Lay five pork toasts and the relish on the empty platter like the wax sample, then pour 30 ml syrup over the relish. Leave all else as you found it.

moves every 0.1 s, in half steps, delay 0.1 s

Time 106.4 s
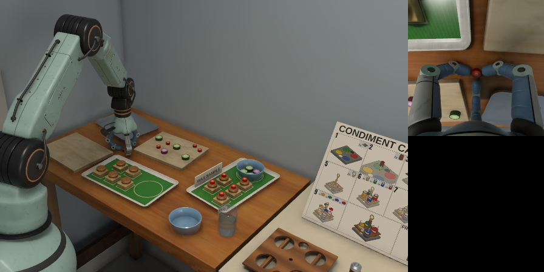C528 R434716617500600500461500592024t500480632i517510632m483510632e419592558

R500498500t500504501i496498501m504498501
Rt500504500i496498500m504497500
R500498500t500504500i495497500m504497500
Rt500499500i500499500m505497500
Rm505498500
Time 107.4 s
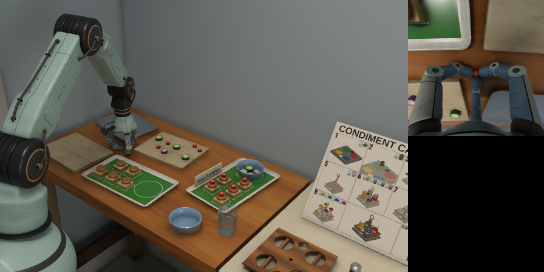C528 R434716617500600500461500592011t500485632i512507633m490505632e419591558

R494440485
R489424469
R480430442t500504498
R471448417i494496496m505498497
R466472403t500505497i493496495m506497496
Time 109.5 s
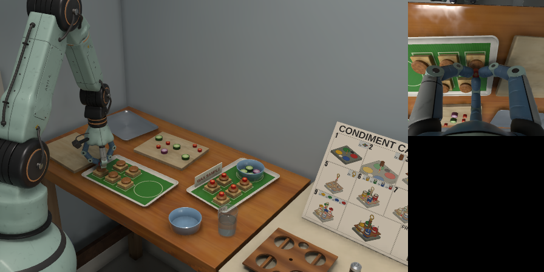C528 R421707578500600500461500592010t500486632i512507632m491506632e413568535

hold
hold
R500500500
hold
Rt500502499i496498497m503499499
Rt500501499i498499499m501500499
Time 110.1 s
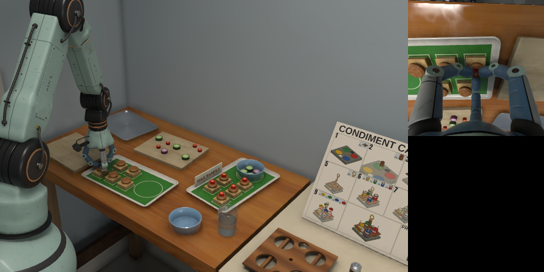C528 R421709578500600500461500592010t500486632i512507632m491506632e413570537

Rt500499500i501500500m499501500
Rt500497500i503501500m497502500
Rt500495500i505502500m496502500
Rt500494500i506503500m493504500
Rt500496500i504502500
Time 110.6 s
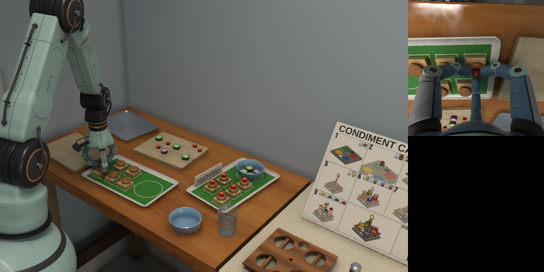C528 R421709578500600500461500592018t500482632i515509632m487508632e413570537

Rt500499500m496502501
R500498500
R500484500
R504468502
R525456511
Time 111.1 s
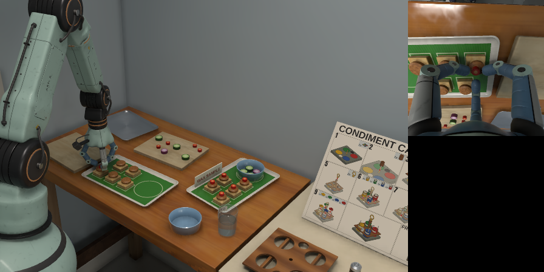C528 R421707578500600500461500592025t500480632i518510632m482510633e413569536

R553452523
R576462532500502500500i499500500
R588478537
R595490540
R597494540
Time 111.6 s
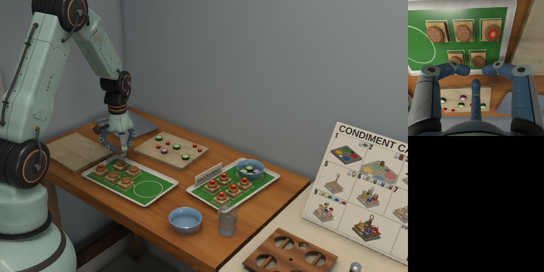C528 R439697585500600500462500592025t500480632i518510632m482510633e417568533

R597498538
R597500538
R597500540
R597500540
R597500540
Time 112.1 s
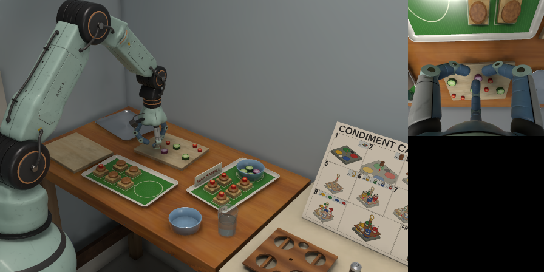C528 R465697597499600500462500592025t500480632i517510632m482510633e428577540

R595500540
R595502542
R597504540
R593506539
R582508534
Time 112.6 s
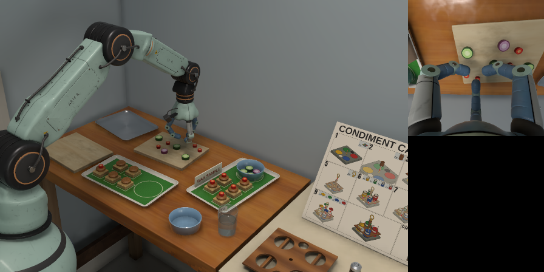C528 R491697608499600499462500592025t500480632i517510632m482510633e441593547

R563512526
R540514518
R519510508
hold
R500500500
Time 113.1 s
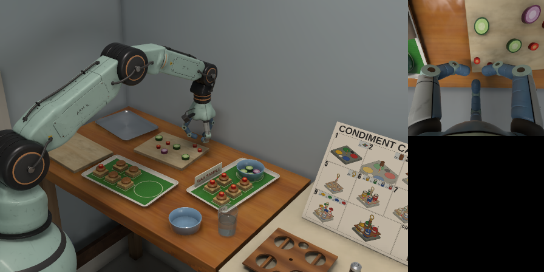C528 R503700613500600500462500592025t500480632i517510632m482510633e449609551

hold
R500502500
R500514500
R500530502
R500544504
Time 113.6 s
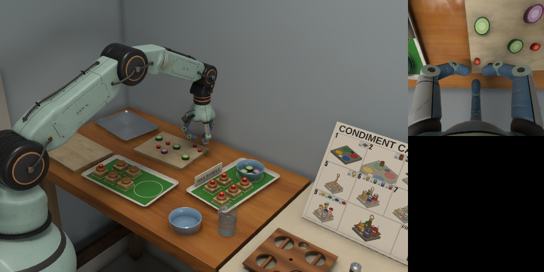C528 R503702613500600500462500592025t500480632i517510632m482510633e449609551

R498550504
R498542500
R500528500
R500514500
R500506500
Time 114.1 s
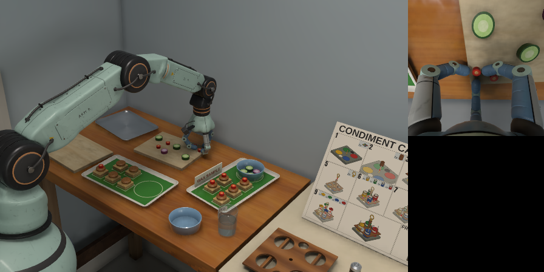C528 R503712613500600500462500592025t500480632i517510632m482510633e451615553

hold
hold
Rt500505500i496497500m504497500
hold
Ri496497500m505498500
Rt500504500i496498500m505498500
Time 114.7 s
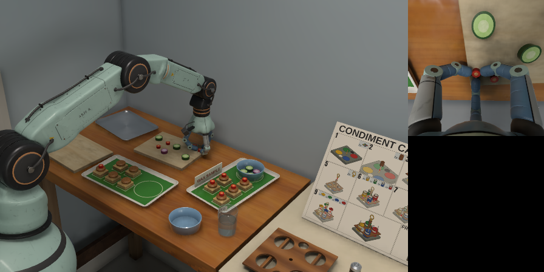C528 R503713613500600500462500592017t500484632i514508632m485508633e451615553

Ri496498500m505498500
Rt500499500i499500500m501499500
Rt500500498i497498497m503498497
Rt500503497i495497495m505497495
R500498500t500505497i493496495m507496494
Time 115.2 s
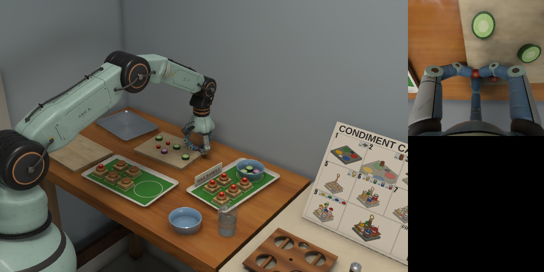C528 R503713613500600500462500592013t500485632i512507632m488507633e451615553

R500484500m506497496
R498468498i494497497
R483452488
R466440479i495497497
R444446466
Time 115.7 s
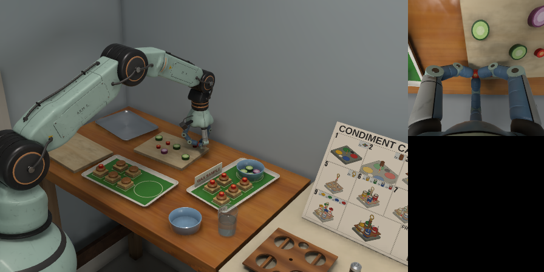C528 R501705612500600500462500592010t500486631i511506631m489506631e449609552

R427460455
R418474448
R416486446
R416494446
R414498449
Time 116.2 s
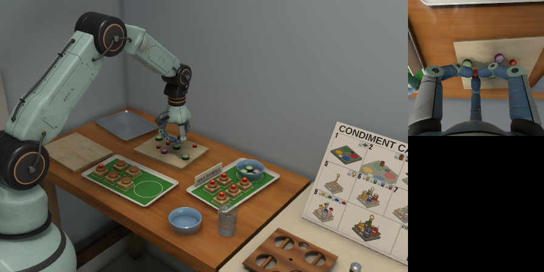C528 R480697599501600501462500592010t500486631i511506631m489506631e438586543

R414500447
R414500447
R414500447
R414500447
R414500447
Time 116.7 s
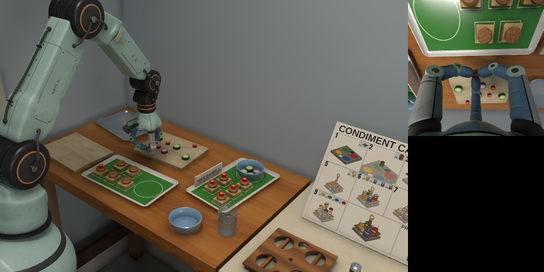C528 R457697584501600501462500592010t500486631i511506631m489506631e426572534

R416502448
R420506450
R427508453
R446512465
R466514479
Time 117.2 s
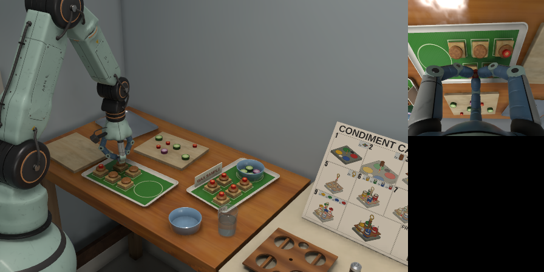C528 R436698570501600500462500592010t500486631i511506631m489506631e416564525

R485510492
hold
R500500500
hold
R500502500
R498512500
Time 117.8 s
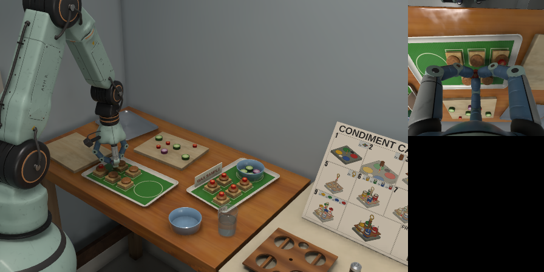C528 R433699568500600500462500592010t500486631i511506631m489506631e415563525

R498524500
R498534502
R498538502m504497498
R498532502
R500522500
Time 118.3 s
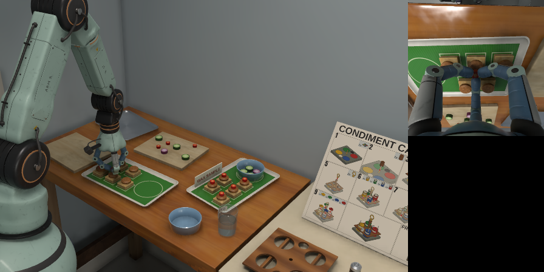C528 R432707569500600500462500592010t500486631i511506631m489506632e417567531

R500510498
hold
R500500500
hold
Ri497497498m504498498
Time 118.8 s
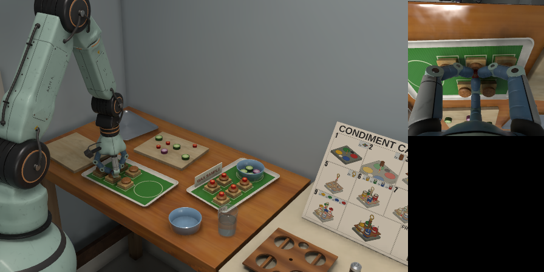C528 R432709569500600500462500592010t500486631i511506631m489506632e418568533

Rt500501499i499499499m501499499
Rt500499500i501501500m499500500
Rt500497500i503502500m497502500
Rt500495500i504503500m496503500
Rt500493501i506503500m494504500
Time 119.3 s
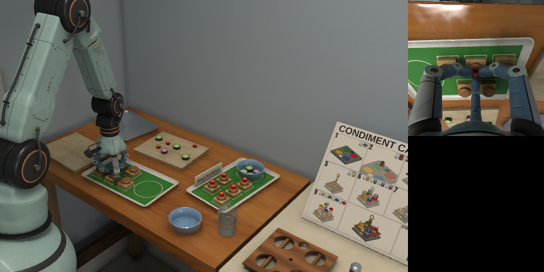C528 R432709569500600500462500592015t500484631i513507632m487507632e418568533

Rt500496501i504503501
hold
R500498500
R500482502
R505466506
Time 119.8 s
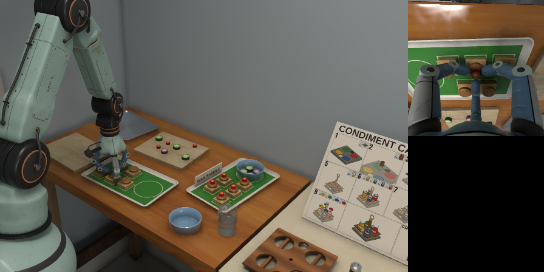C528 R432709569500600500462500592026t500479632i518510632m482510632e418568533

R526454519
R552452539
R572466555
R583480566
R588490567
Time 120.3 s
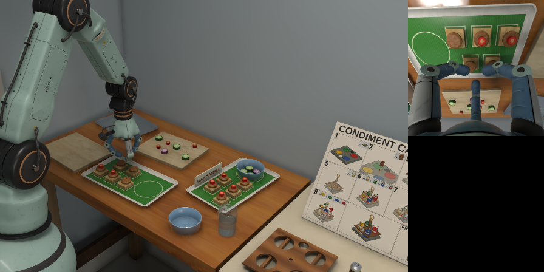C528 R444698578500600500462500592026t500479632i518510632m481510632e419567529

R588496567
R588500567
R590500569
R588500567
R588500567
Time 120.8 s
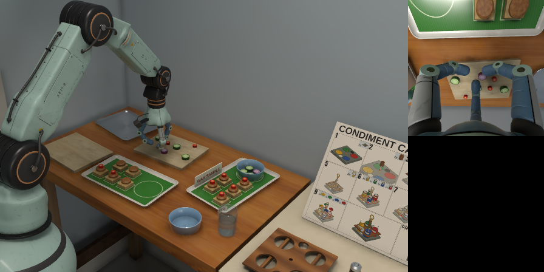C528 R468697597499600499462500592026t500479632i518510632m481510632e430578540

R588502567
R586504567
R583506566
R579508562
R561512546
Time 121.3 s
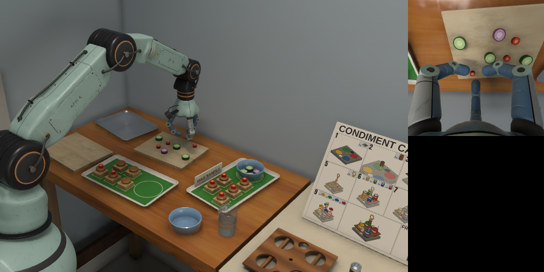C528 R491698615499600499462501592026t500479632i518510632m481510632e442599551

R539514530
R518510514
R505504506
hold
R500500500500498500500
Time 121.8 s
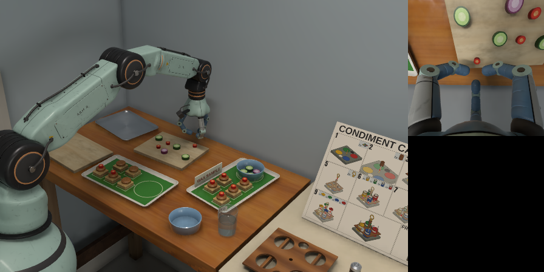C528 R499700621500600500462500592026t500479632i518510632m481510632e447613555

R500500500
hold
R500502500
R500514502
R500528502
R498542502
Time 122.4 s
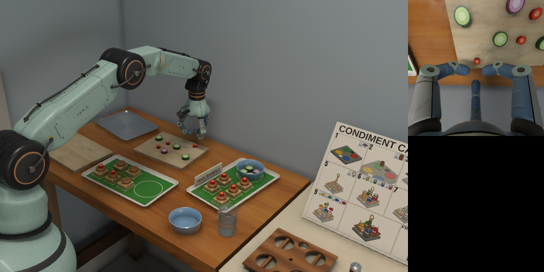C528 R499701621500600500461500592026t500479632i518510632m481510632e448614555

R498550502
R500542502
R500530500
R500514500
hold
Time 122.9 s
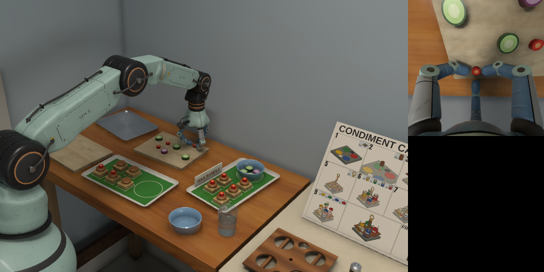C528 R498712621500600500461500592026t500479632i518510632m481510632e449620557

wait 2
Rt500506500i496497500m504498500
hold
Rt500505500i496497500m504498500
Rt500504500i496498500m504498500
Rt500499500i500501500m504498500
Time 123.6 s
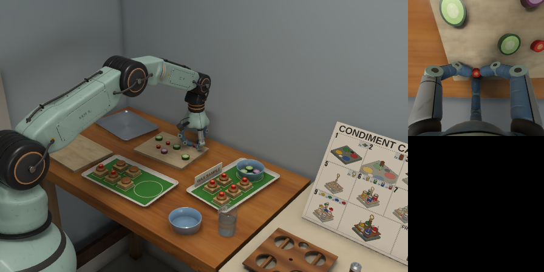C528 R498713621500600500461500592017t500484633i514508633m485509632e449620557

Ri501500500m504498500
Rm504498500
Rm504498500
Rm504498500
Rt500501499i498499499m500500499
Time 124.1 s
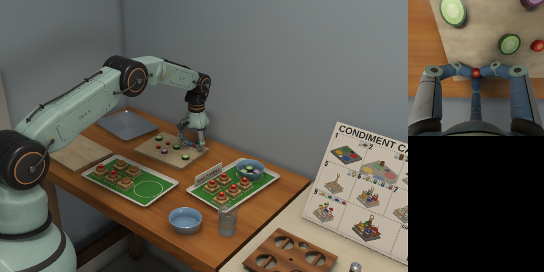C528 R498713621500600500461500592014t500483633i515508633m490506633e449620557

Rt500503498i495498497m502498497
Rt500504498i494497497m503498497
R500492500i495497497m504498497
R500474500
R491454489
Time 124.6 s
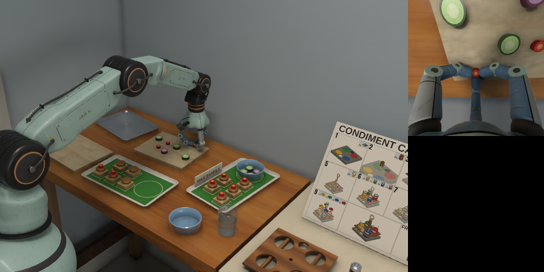C528 R498712621500600500461500592011t500485632i513508632m491505631e449619557

R473438471
R455438452
R439452434
R432472423t500503498i495497497m504498498
R427484419t500504498m505498497
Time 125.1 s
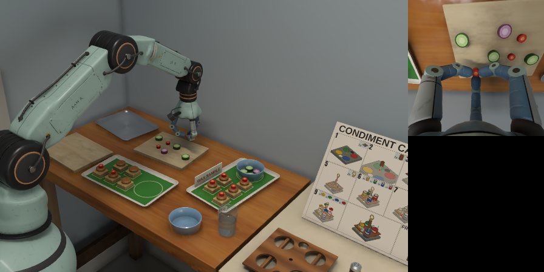C528 R489698612500600500461500592010t500485632i513507632m492505631e442597550

R425494417i494497496m505497497
R425498419
R425500419
R427500419
R425500417
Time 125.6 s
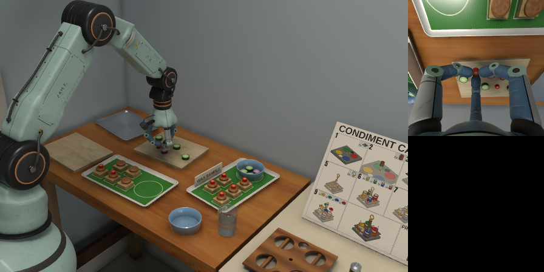C528 R469696589500600500461500592010t500485632i512507632m492505631e430576536

R425502419
R427504419
R432506423t500503498i496498497m504498498
R443510436t500504498i495497497
R459514456t500502499i497498498m503499499
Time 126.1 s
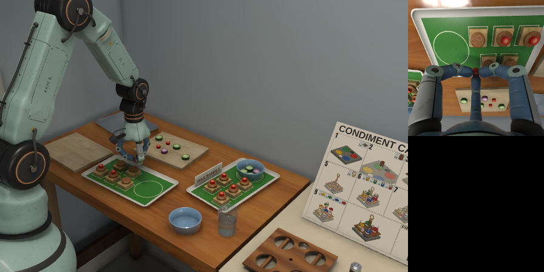C528 R450697567500600500461500592010t500485632i512507632m492505631e420564524

R477512474t500502498
R491506491
R498502498
hold
hold
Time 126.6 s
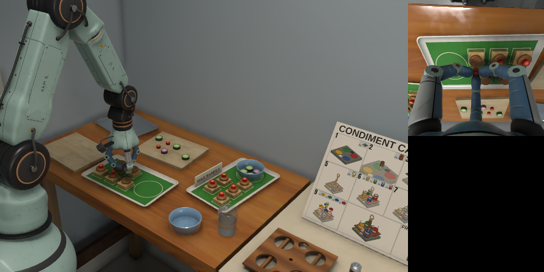C528 R444699560500600500461500592010t500485631i513507632m492505632e418563522

R502512502
R502526504
R503536506
R502538504
R502532502
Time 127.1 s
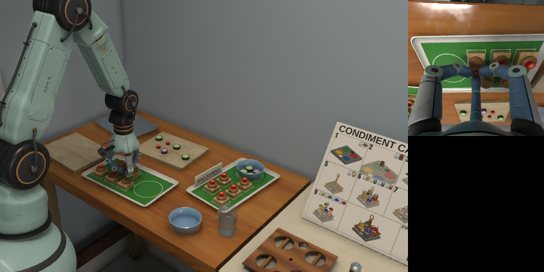C528 R444704561500600500461500592010t500485631i513507632m492505632e421565526

R502522500
R500510500
hold
hold
hold
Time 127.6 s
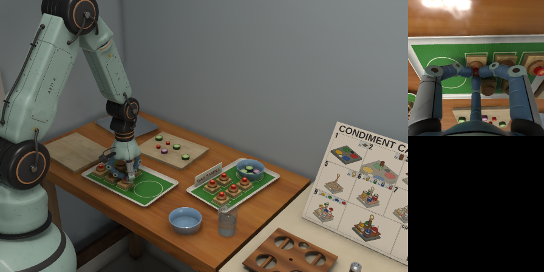C528 R444709561500600500461500592010t500485631i513507632m492505632e423568529

Rt500501500i498499499m502499499
Rt500500501i499500500m501500500
Rt500498500i502501500m498501500
Rt500496500i504502500m496502500
Rt500492501i506504500m490506500
Rt500494500i505503500
Rt500498500i503502500
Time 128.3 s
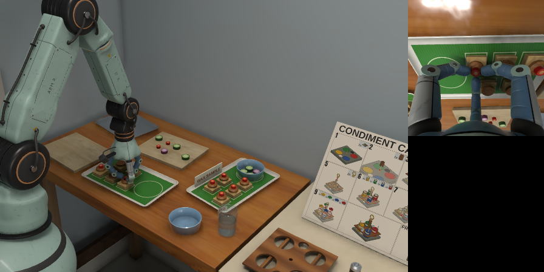C528 R444709561500600500461500592023t500479633i517510632m486508632e423568529

hold
R500492500500502500500
R500476502
R508460517
R521452542500502500500
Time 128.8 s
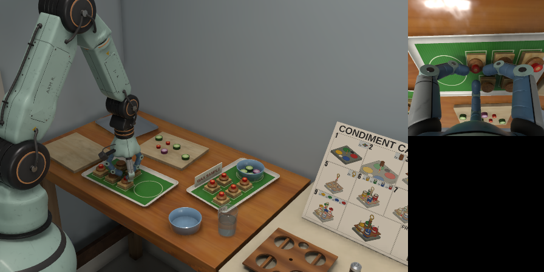C528 R444706562500600500462500592028t500478632i519511632m481511632e422567528

R533458569500506500500
R541470588500506500500
R544484594500506500500
R544494598500508500500
R544498598502510500500
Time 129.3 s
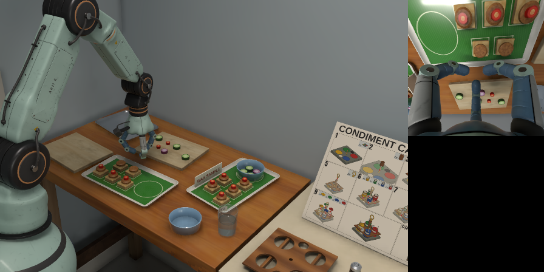C528 R454697583500600499467501594028t500478632i519511632m481511632e423569531

R546500598502510500500
R546500598502508498500
R546502598502508498500
R544504598502508500500
R544508592502506500500
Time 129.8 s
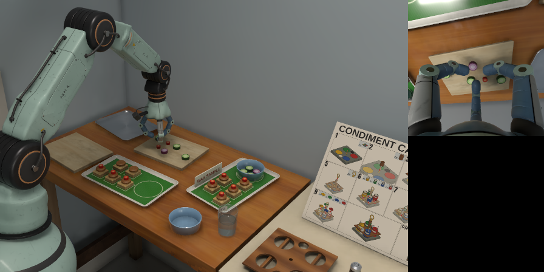C528 R467697610500600499475501597028t500478632i519511632m481511632e430584546

R536510577502504500500
R526514554502504500500
R515512529
R505506512
R502502502502500498500
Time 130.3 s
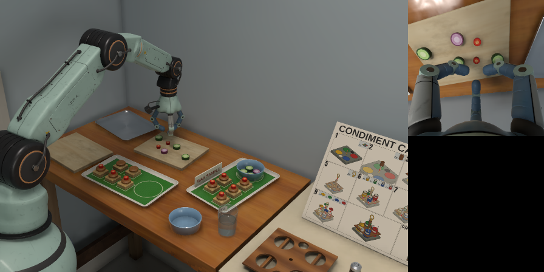C528 R474700625499600500478500598028t500478632i519511632m481511632e435601557

R500500500
R500500500
R500508500
R500522498
R500536498
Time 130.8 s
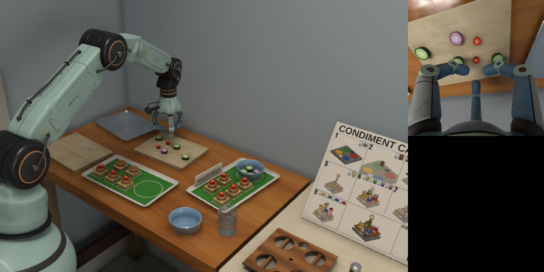C528 R474701625500600500478500598028t500478632i519511632m481511632e435601557

R500548500
R500546500
R500536500
R500522500
hold
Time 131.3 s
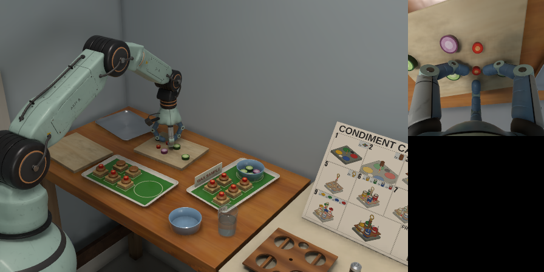C528 R474712625500600500478500598028t500478632i519511632m481511632e437606559

hold
hold
Rt500505500i496498500m504498500
hold
Rt500505500i496498500m504498500
Rt500504500i496498500m504497500
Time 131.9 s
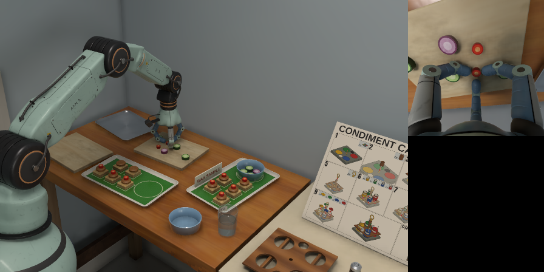C528 R474713625500600500478500598022t500482632i517510632m484510632e437607559

Ri496498500m504497500
Rt500501500i498499500
Rt500498500i501500500m504498500
Rm504498500
Rm504498500
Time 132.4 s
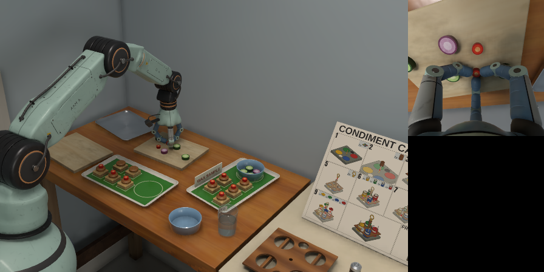C528 R474713625500600500478500598014t500484633i514509633m489506632e437607559

Rm504498500
Rm504498500
Rt500502500i498499499m501499499
Rt500504498i495497497m503498497
hold
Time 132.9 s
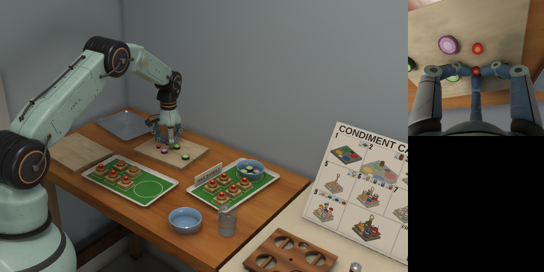C528 R474713625500600500478500598012t500483633i515509633m494504633e437607559

R500492500i495497497m503498497
R500476498
R491456491
R477440476
R460438460
